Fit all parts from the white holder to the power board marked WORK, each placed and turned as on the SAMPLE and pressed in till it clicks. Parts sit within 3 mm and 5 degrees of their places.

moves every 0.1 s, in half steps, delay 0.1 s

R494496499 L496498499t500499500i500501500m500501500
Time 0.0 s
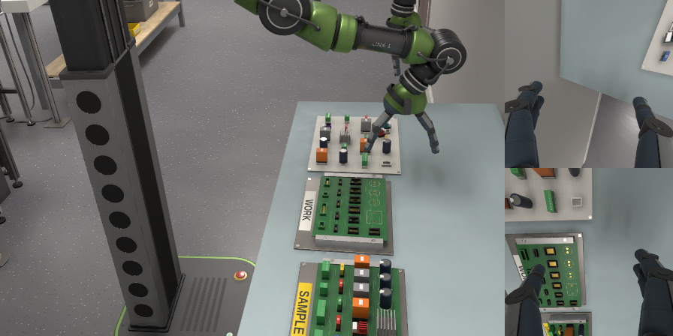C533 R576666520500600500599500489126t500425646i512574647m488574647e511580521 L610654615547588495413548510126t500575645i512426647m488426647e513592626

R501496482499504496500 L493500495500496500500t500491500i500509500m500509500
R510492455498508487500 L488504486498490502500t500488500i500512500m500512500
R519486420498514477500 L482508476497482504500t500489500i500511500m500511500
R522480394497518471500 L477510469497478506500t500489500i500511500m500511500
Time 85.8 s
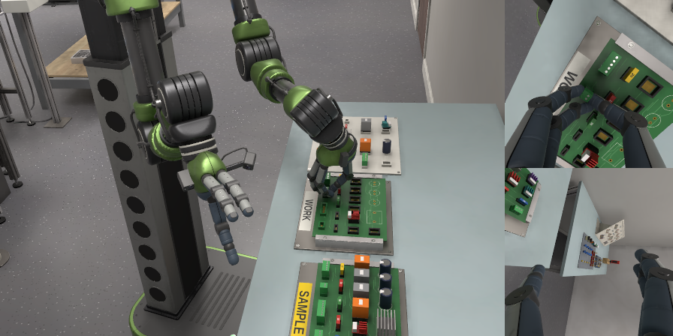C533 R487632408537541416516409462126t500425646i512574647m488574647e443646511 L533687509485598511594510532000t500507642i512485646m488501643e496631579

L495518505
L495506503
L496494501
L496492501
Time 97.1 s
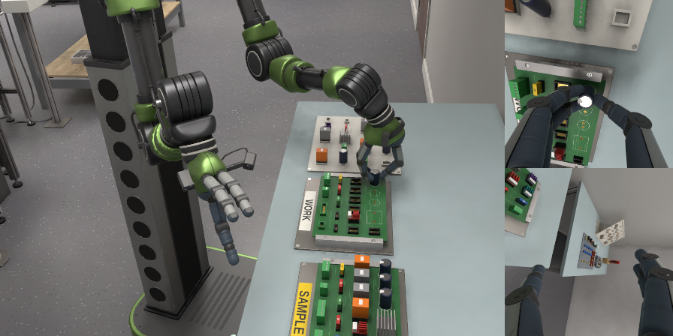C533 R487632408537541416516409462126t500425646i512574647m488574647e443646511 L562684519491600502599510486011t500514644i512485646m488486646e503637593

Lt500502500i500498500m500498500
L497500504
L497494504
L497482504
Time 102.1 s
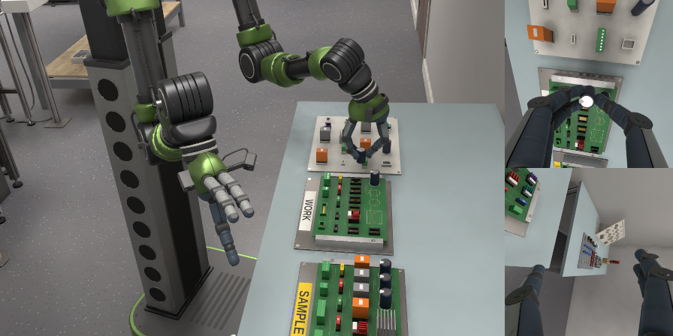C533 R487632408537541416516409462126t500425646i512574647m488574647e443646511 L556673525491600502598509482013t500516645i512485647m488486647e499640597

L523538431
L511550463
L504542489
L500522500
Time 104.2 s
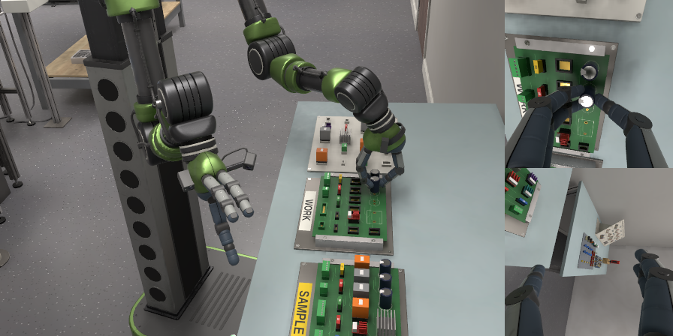C533 R487632408537541416516409462126t500425646i512574647m488574647e443646511 L560683510491600503598510481011t500515645i512486646m488487646e505633586

L497508504498500498500
L497512504
L497518506
L497526506
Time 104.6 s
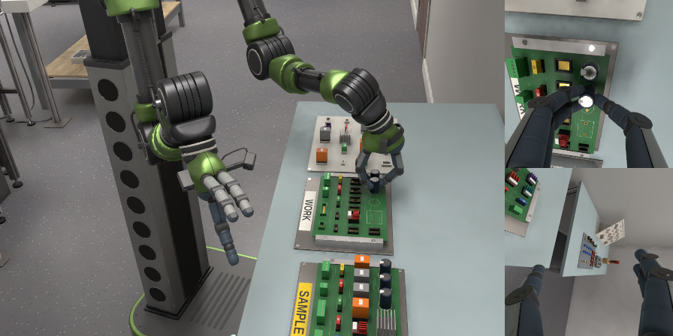C533 R486632408537541416516409462126t500425646i512574647m488574647e443646511 L560684510492600502598508481011t500514644i512485646m488487646e504633587

L497532508
L497530508
hold
L495524507
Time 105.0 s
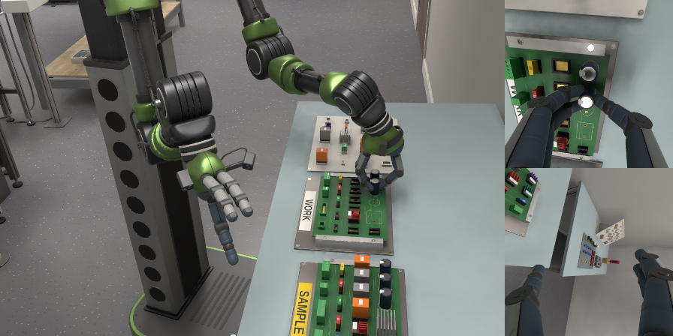C533 R486632408537541416516409462126t500425646i512574647m488574647e443646511 L560685510493600501598508481010t500514644i512485646m488488646e504633587

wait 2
L497508506
L497496504
L497492504
L497492504
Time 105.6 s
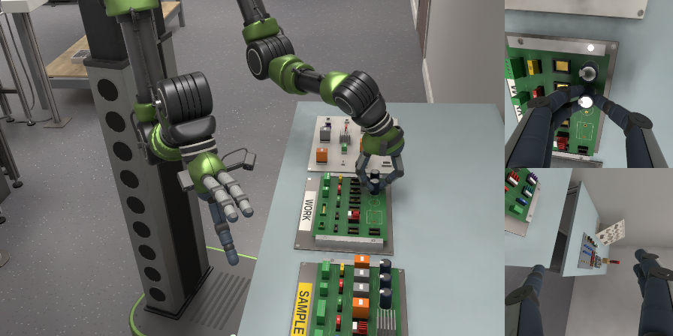C533 R487632408537541416516409462126t500425646i512574647m488574647e443646511 L561685510492600502598508481011t500514644i512485646m488488646e504633587

L497492504500500500500
hold
hold
hold
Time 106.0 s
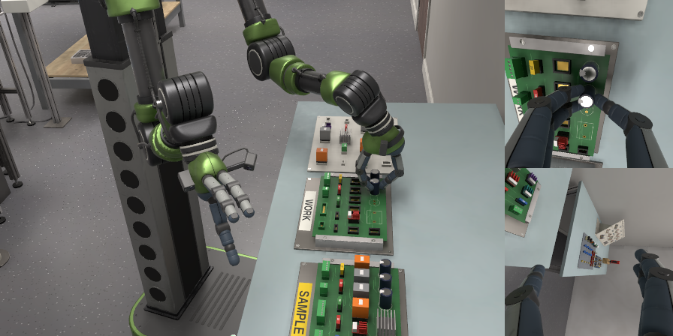C533 R487632408537541416516409462126t500425646i512574647m488574647e443646511 L560684510492600502598509481011t500514644i512485647m488488646e504634587

hold
L498500502
L498504502t500485494i500512495m500511496
Lt500495499i500504499m500504499
L498502502t500501500i500499500m500499500
Lt500502500i500498500m500498500
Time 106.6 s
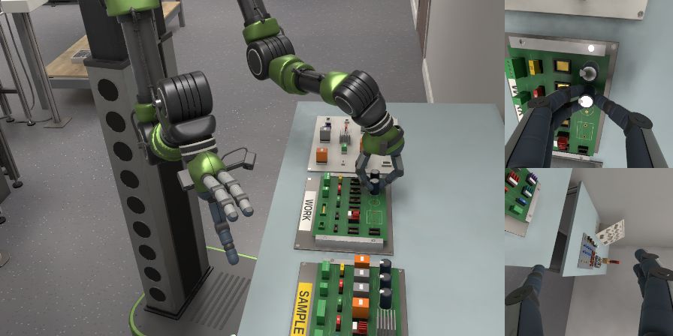C533 R486632408537541416516409462126t500425646i512574647m488574647e443646511 L560684510492600502598508481013t500515645i512484647m488487646e504633587

L499500504
L499492504
L499482504m500499500
L499468504
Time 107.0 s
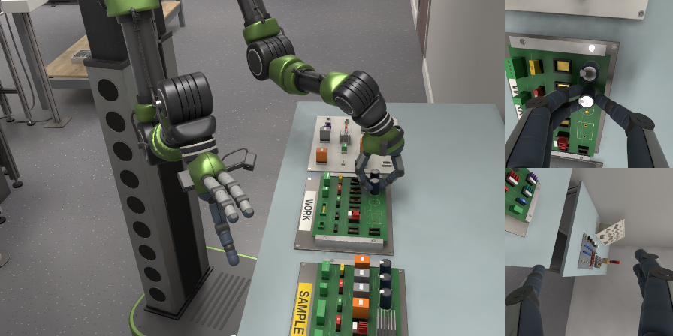C533 R487632408537541416516409462126t500425646i512574647m488574647e443646511 L560684510492600502598509481017t500517645i512483647m488485646e504633587

L499458506
L504446521
L513444541t500502500i500497500m500497500
L523460571m500496500
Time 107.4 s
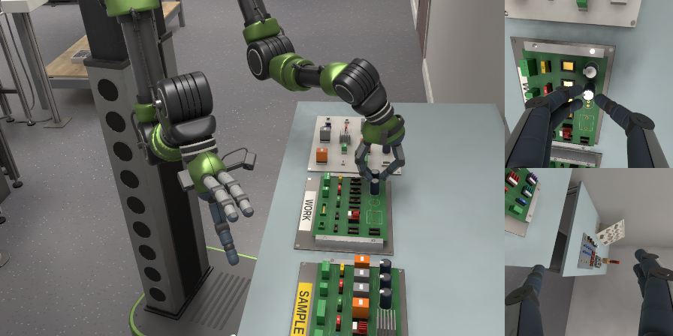C533 R487632408537541416516409462126t500425646i512574647m488574647e443646511 L561677512492600502598508481016t500517644i512483647m488485646e504634587

L531482597t500503501i500498500
L536502612
L537510617t500502501m500499500
L537514617m500499500
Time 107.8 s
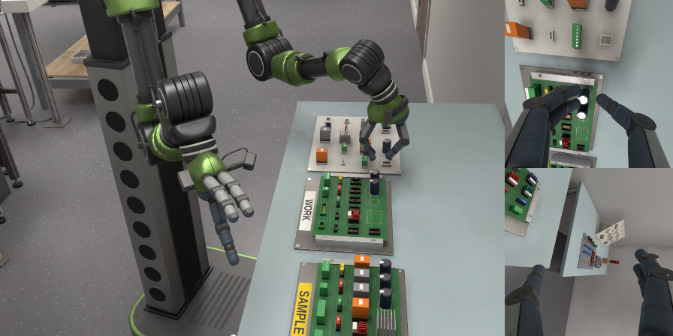C533 R487632408537541416516409462126t500425646i512574647m488574647e443646511 L567674530492600502598508481023t500520645i512480647m488481646e504639598

L535516616
L535518616500498500500
L536520614
L531524597
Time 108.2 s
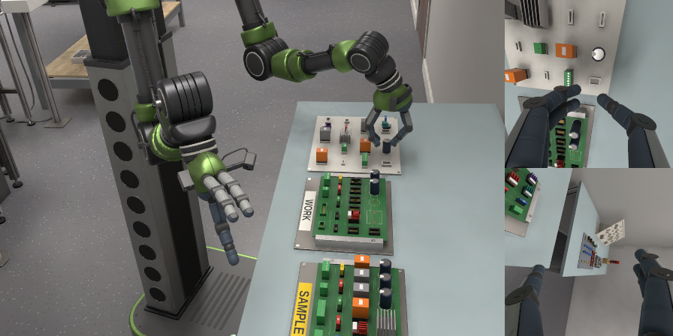C533 R487632408537541416516409462126t500425646i512574647m488574647e443646511 L573677547492600502598509482024t500521646i512480647m488480646e502642607

L525524576500500500500
L514522545
L506518523
hold
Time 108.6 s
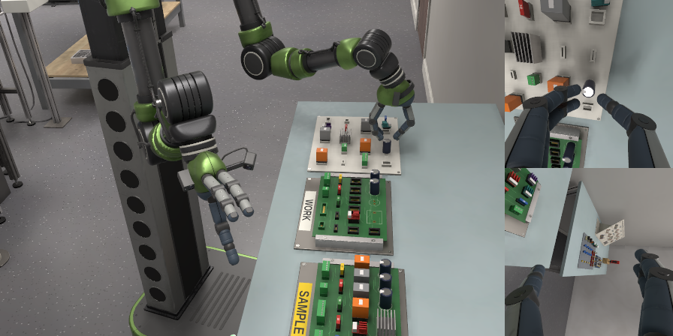C533 R487632408537541416516409462126t500425646i512574647m488574647e443646511 L578681559491600502598509482024t500521646i512480647m488480646e499644614

hold
hold
hold
L498510502
L498518500
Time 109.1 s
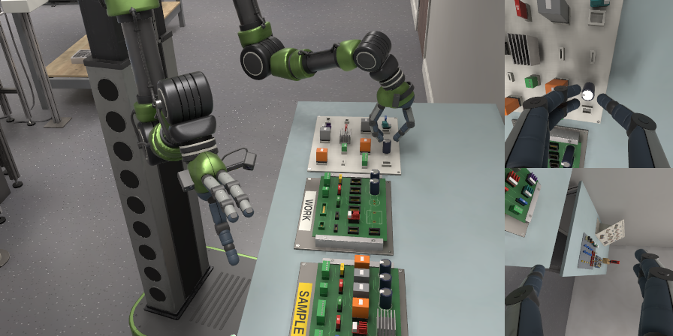C533 R487632408537541416516409462126t500425646i512574647m488574647e443646511 L578682559491600502598509482024t500521646i512480647m488480646e499644614

L498524502
L500520502
L500516502
L500510502
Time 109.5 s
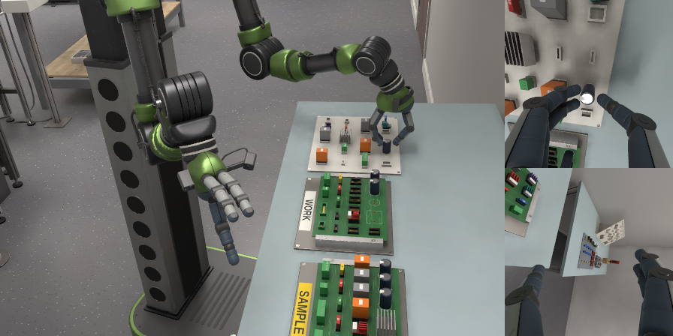C533 R487632408537541416516409462126t500425646i512574647m488574647e443646511 L577686559491600502598509482024t500521646i512480647m488480646e499645614

hold
hold
hold
Lt500495500i500505500m500504500
hold
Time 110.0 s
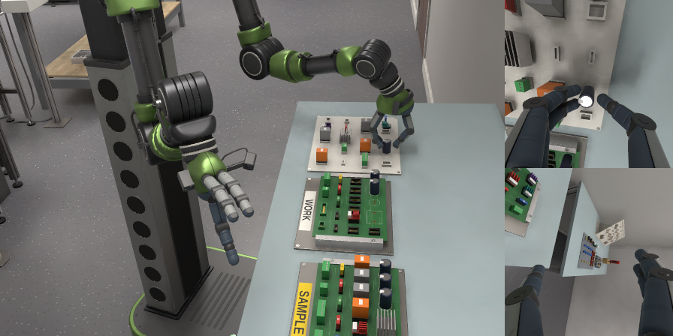C533 R487632408537541416516409462126t500425646i512574647m488574647e443646511 L578687559491600502598509482024t500521646i512480647m488480646e498645615

Lt500494500i500505500m500504500
Lt500495500i500506500m500505500
Lt500500499i500501499
Lt500496498i500503498m500502499
